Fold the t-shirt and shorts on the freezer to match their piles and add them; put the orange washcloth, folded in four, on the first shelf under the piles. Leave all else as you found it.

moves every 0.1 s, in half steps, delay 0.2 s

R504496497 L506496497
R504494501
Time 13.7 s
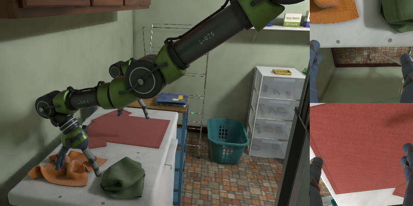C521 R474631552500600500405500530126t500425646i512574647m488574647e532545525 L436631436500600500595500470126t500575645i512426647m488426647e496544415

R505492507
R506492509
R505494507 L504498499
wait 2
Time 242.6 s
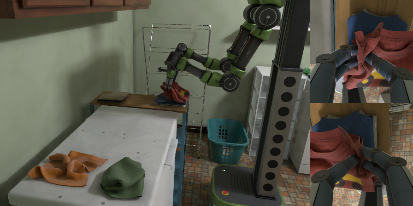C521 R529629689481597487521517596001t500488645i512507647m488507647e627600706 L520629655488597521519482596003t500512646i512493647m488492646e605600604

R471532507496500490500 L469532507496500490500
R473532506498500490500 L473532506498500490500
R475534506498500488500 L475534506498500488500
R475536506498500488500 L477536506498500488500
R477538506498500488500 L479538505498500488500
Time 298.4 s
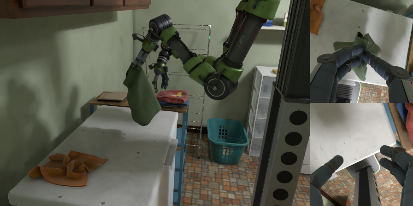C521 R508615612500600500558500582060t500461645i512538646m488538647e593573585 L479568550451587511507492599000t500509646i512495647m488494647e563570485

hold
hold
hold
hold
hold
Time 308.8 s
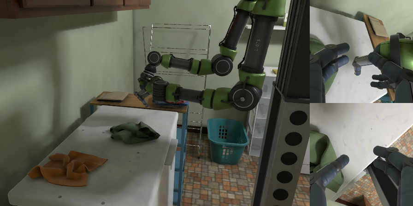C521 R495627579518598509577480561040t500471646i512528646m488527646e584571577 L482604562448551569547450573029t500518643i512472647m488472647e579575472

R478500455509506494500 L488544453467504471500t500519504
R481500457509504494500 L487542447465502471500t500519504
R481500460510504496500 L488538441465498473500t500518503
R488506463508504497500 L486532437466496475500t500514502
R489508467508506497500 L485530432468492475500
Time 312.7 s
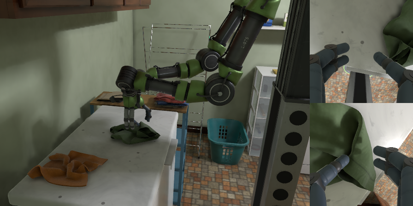C521 R485644555530594516583466544040t500471646i512528646m488527646e565563568 L474623508500600500504500600040t500529645i512472647m488472647e558571473

hold
R504506501
R502500502
hold
hold
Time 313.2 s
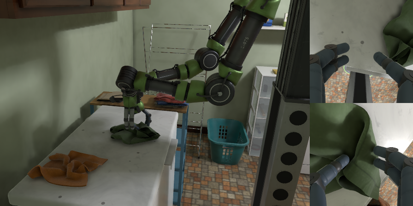C521 R485648555530594516583466544040t500471646i512528646m488527646e564563568 L474623508500600500504500600040t500529645i512472647m488472647e558571473

R502500500t500505499i500496500m500496500
R504502501t500506499
R504504501i500496500m500496500
R504504501t500505500i500496500m500496500
R504504501t500504500i500496500m500496500
R504504501t500504500i500496500m500496500
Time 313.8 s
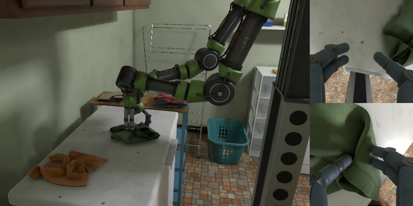C521 R485649555530594516583466544028t500477645i512523646m488523646e564563568 L474623508500600500504500600040t500529645i512472647m488472647e558571473

R506502501t500504500i500496500m500496500
R507500503t500504500i500496500m500496500
Rt500504500i500496500m500496500
Rt500504500i500496500m500496500
R504498501t500504500i500496500m500495500
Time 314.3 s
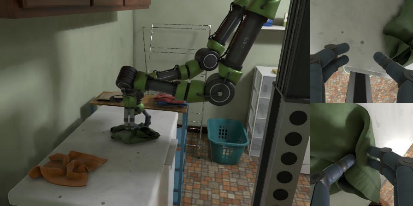C521 R486649556530594516583466544018t500482645i512518646m488518646e565563568 L474623508500600500504500600040t500529645i512472647m488472647e558571473

R506500501t500504500i500496500
Rt500504500i500496500m500495500
R504498501t500504500i500496500m500495500
R504498501t500504500i500495500m500495500
Rt500504500i500495500m500495500
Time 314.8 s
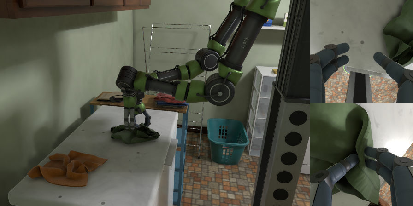C521 R486650556530594516583466544007t500488645i512512646m488512647e565563568 L474623508500600500504500600040t500529645i512472647m488472647e558571473

Rt500505500i500495500m500495500
Rt500505500i500495500m500495500
Rt500505500i500495500m500494500
Rt500506499i500494499m500493499
Rt500502499i500493499m500492499
Rt500506497i500495498m500494497
Rt500515493i500489495m500487494
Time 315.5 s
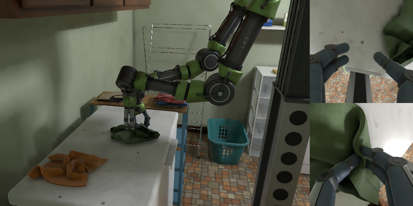C521 R486650556530594516583466544000t500491647i512506648m488506649e566563568 L474623508500600500504500600040t500529645i512472647m488472647e558571473

Rt500523488i500484491m500482490
Rt500525486i500482490m500480489
hold
Rm500480490
R502494502500498502500
R504488501499496504500
R507476503495494509500
R509466505492492513500
R513458506489490518500
R515456506489488520500
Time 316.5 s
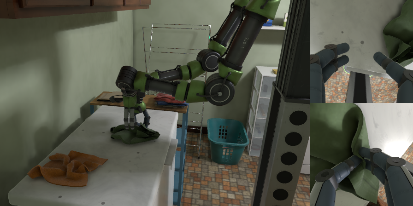C521 R487646556526596515583471547000t500493646i512504647m488506648e570566570 L474623508500600500504500600040t500529645i512472647m488472647e558571473

R518458509489488520500
R519464517489490520500
R524468522487490518500
R527470526487488518500
R524472524486490516500
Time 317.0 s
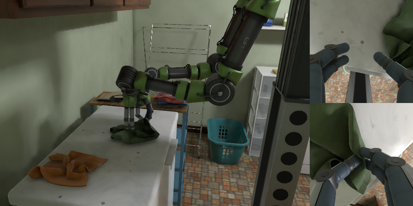C521 R490639558511599508582486555000t500493646i512504646m488506648e585571573 L474623508500600500504500600040t500529645i512472647m488472647e558571473

R521478519490492514500
R514484512493494509500
R509492507
hold
hold
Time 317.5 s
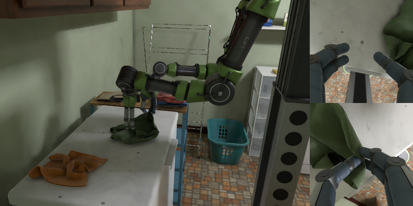C521 R493634563500600501579499561000t500493646i512504646m488506648e594574575 L474623508500600500504500600040t500529645i512472647m488472647e558571473

hold
hold
hold
R505500503 L503502508t500496500i500504500m500504500
R508500509498496502500 L505504517t500495499i500504499m500504499
R510502515496494503500 L509508533t500497500i500503500m500503500
